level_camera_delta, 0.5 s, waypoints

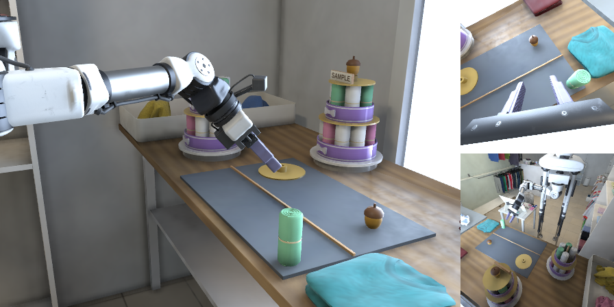R 78 281 825, 66 75 10, 15 -1 -99, 51. Base. Camera 449, 0 31 95, 100 0 0

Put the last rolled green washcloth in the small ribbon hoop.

R530531392500517500500
